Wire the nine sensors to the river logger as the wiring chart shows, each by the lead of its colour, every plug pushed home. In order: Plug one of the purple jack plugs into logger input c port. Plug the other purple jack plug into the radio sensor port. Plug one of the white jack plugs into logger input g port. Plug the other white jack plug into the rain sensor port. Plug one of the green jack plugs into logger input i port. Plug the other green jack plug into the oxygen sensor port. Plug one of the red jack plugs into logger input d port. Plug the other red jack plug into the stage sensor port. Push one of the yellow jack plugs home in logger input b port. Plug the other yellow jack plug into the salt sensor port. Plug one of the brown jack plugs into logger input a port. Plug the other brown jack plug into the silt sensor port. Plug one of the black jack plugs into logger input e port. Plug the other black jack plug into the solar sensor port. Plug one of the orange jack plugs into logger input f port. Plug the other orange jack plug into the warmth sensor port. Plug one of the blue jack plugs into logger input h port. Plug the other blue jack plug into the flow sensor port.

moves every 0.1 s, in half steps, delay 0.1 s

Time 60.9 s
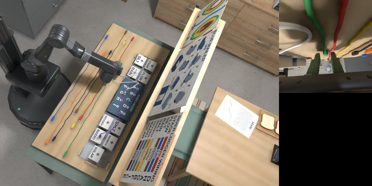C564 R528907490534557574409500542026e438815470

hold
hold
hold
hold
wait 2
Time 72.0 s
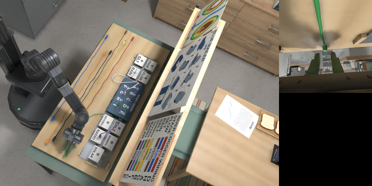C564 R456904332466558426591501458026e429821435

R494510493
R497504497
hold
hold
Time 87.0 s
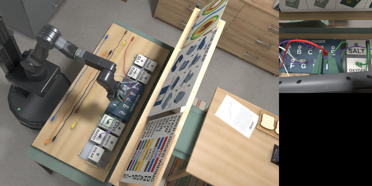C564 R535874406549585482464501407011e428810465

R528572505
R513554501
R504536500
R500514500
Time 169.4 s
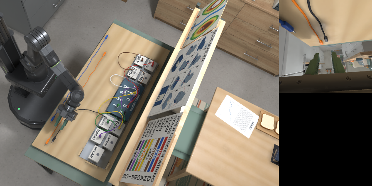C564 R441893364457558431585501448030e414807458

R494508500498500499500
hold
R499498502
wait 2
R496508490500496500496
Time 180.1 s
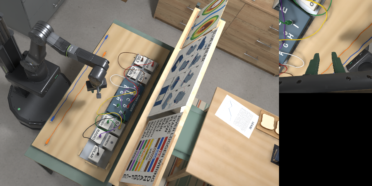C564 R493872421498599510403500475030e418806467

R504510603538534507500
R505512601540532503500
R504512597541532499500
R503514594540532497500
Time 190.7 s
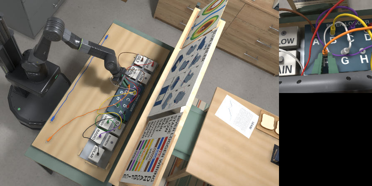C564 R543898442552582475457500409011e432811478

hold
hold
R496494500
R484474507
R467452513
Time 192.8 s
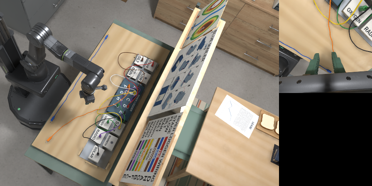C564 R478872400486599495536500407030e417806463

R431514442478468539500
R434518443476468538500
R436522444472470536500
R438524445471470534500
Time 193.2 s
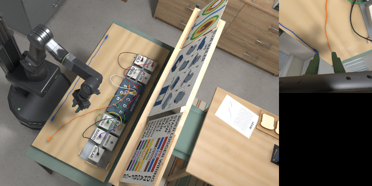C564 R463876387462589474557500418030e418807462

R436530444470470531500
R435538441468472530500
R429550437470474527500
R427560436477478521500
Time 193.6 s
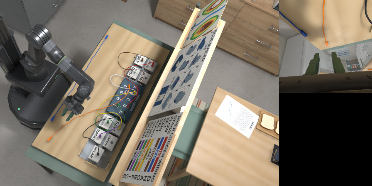C564 R449882375451569447573500432030e415806462

R437556447487486512500
R455544462494494504500
R477524482
R493508495
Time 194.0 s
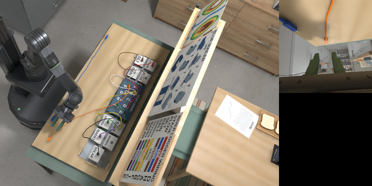C564 R436894363451558435580500440030e415807456

hold
hold
R493508491500500500496
R487520480
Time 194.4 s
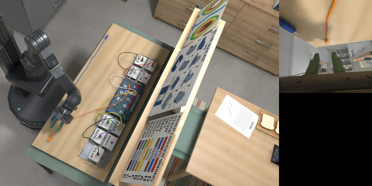C564 R435895362451558434580500441030e415807455

R481534467
R477542461500502500500
R479536468
R484526481498500499500
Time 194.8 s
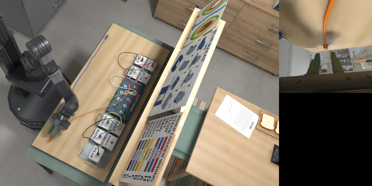C564 R431903354450558435580501440026e417810448

R491516490
R494512493
hold
hold
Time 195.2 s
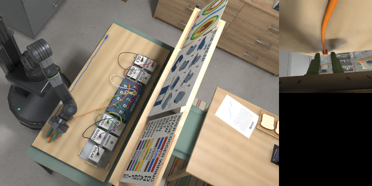C564 R429907352451558435580500440026e418812444

hold
R499498502500500500474
hold
hold
hold
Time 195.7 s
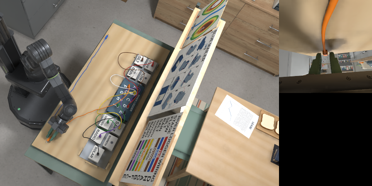C564 R429907352451558435580500440011e418812444

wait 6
R499498504
hold
hold
hold
R507472503
R516442502503502497500
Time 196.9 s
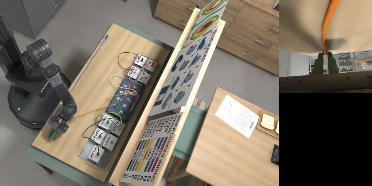C564 R429907352451558435580500440011e418812444

R527418502513512490500
R537406500522520483500
R542416502528526474500
R542434502529528471500
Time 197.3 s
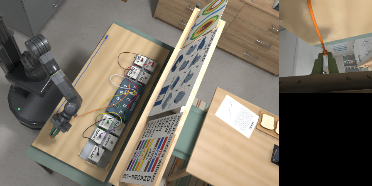C564 R436888352451570447573500432011e416809449

R542446502528528468500
R546450503526530467500
R550454503524530467500
R553460502523530464500
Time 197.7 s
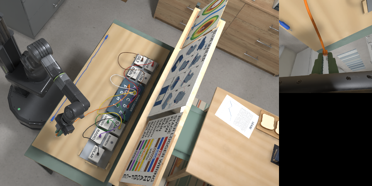C564 R446877352462589474556500417011e419812445

R558464502521530463500
R562466501518532462500
R568472504515532463500
R569476504513532462500
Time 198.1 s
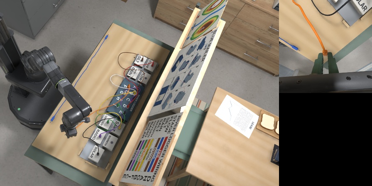C564 R460869352485599495535500406011e423817436

R575482502509534461500
R577484501507536462500
R581490502504538463500
R585494502500538461500
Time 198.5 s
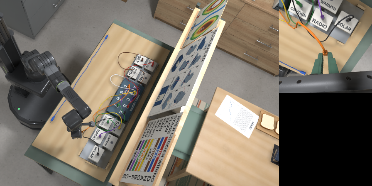C564 R477865352514599502510500400011e425821432

R588500501498538462500
R589506499495538464500
R591518500493540465500
R591530500492540467500
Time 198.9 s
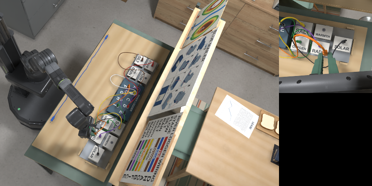C564 R497866351539592493481500402011e426819435

R590554497492534473500
R584576495491528479500
R562584495494516489500
R536578497495506496500
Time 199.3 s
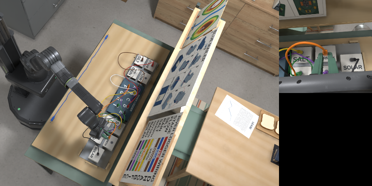C564 R516880350552583478459501409011e430820438

R516560498
R506538500
R501518503
hold
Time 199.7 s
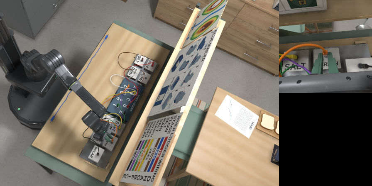C564 R520891349552582476458500409011e434823437

hold
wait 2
R499502502
R498510499
R498516499
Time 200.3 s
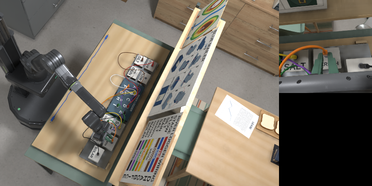C564 R520892350552582476458500409011e434823436

R497520501
R499522502
R499524504
R499532502
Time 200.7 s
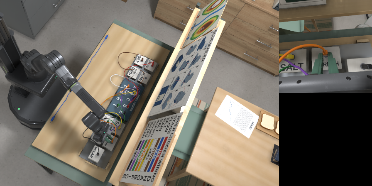C564 R520896349553581475458500409011e435824436

R499532502
hold
R499516502
R499506502
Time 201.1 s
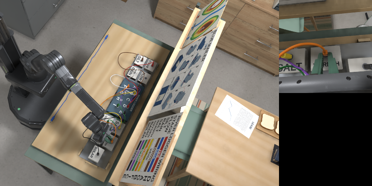C564 R520898349554580475458500409011e435824435

R499498502
R499496504
hold
hold
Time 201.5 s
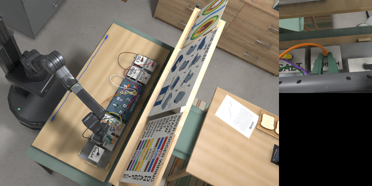C564 R520898349552582476458500409011e435824435

R497496503500500500519
hold
hold
hold
hold
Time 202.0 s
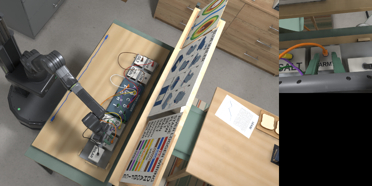C564 R520898349552582475458500409030e435824436

hold
R493486506
R478464511
R459438520502498501500
R440418530502492505500
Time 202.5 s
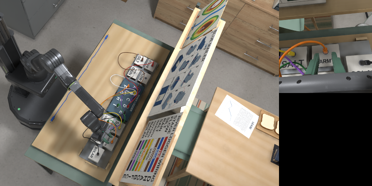C564 R517892351552582476458500409030e433822437

R429416536504482512500
R425428541507470520500
R430448541508462527500
R433466538507458531500
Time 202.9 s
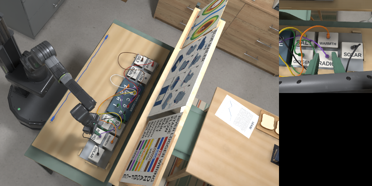C564 R501876359546588487474500404030e423815443

R436480537504458532500
R436488537502460533500
R434492536501460535500
R436496537498460536500
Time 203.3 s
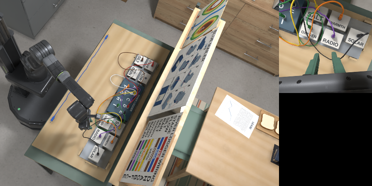C564 R487872366525597501505499400030e421814444

R438498535494462536500
R438500535492462536500
R439502534488462536500
R442504532486464535500
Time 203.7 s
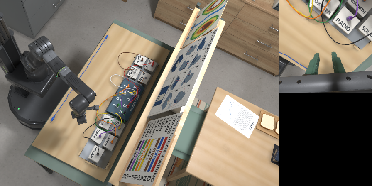C564 R474872374499600499533500406030e420811448

R444506531483466536500
R448510528479466535500
R449512529478466532500
R449516529477466531500
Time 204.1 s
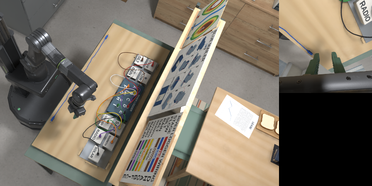C564 R462874380475595482557500418030e416807457

R450518527475468531500
R453520526471468529500
R455524525470468527500
R455528525469470524500
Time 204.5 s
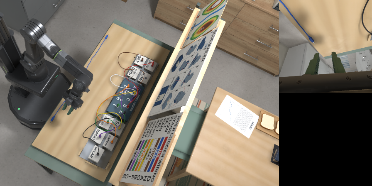C564 R451878386462581456576500435030e408803467

R451540525467470523500
R444554531468472520500
R443558533475478514500
R453554526486488507500
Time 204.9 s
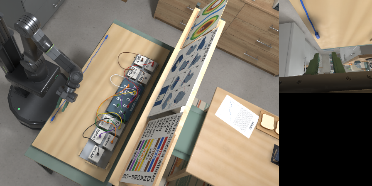C564 R440888392463561430588500453030e401801474

R472538517
R488516508
hold
hold
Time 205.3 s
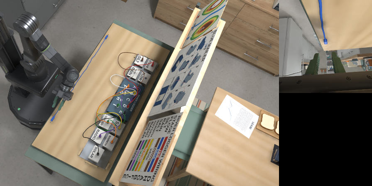C564 R435895395464557426590500456030e399801475

hold
hold
R498500499
R499502497
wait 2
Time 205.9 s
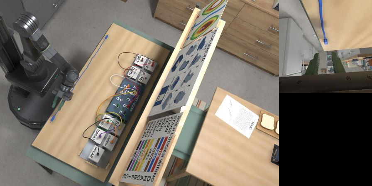C564 R435895395464558427590500456030e399801475

hold
R496508490500498500496
R490520477
R482534465500498500500
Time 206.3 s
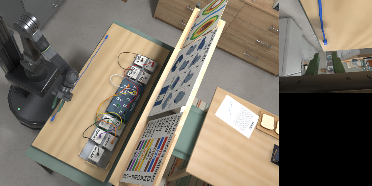C564 R434896393465558426590500457030e400801474

R478542459
R482538465500498500500
R490528477
R494518487
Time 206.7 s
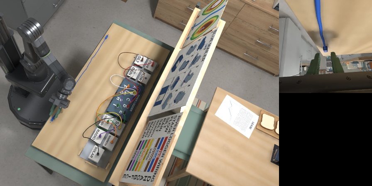C564 R430905385465558426591501458026e405803468

R495510491
R497504497
hold
R499500502
R499500502500500500474
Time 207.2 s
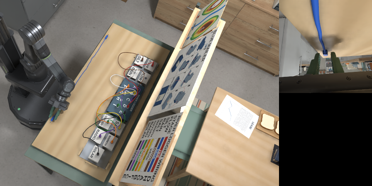C564 R430907383465558426591501458026e407803465

hold
hold
hold
hold
hold
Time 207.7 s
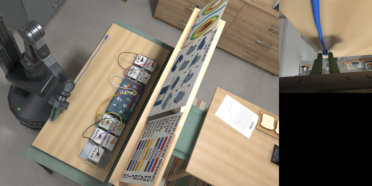C564 R430907384465558426591501458011e407803465

hold
hold
R507472503
R517442507501502498500
R530418512511510494500
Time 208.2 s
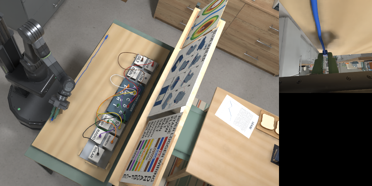C564 R431903384465558426591500458011e406803467

R543404517522520489500
R548412519528526483500
R550430520532530479500
R550444520533532477500
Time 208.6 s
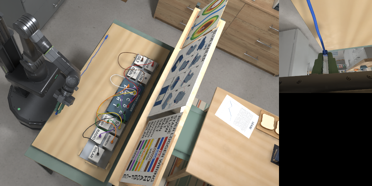C564 R440884387462573443583499444011e400801473

R551452523532532474500
R553456524530532473500
R557460525528534473500
R561464525525534469500
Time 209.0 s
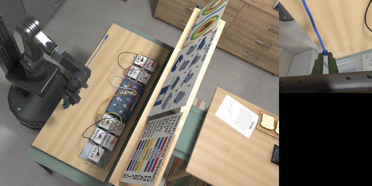C564 R452873392468590471567500426011e404802470

R563470525523534469500
R567474527522534468500
R570478528518536466500
R572480531514538465500
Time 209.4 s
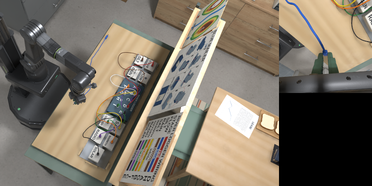C564 R467867398487599494545500411011e408803466

R575484533512538464500
R580490532510538465500
R582494533508538464500
R583496534505538465500
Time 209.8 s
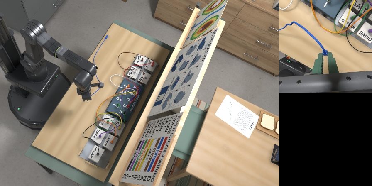C564 R485864405513599502518500402011e409804466

R584500532501540466500
R586506533498542467500
R586512533496542466500
R591524532494542467500
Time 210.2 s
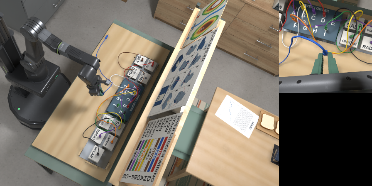C564 R504865412537593495488500401011e408803470

R593536531492540471500
R592558529492534477500
R583578525492524482500
R560584516496512490500
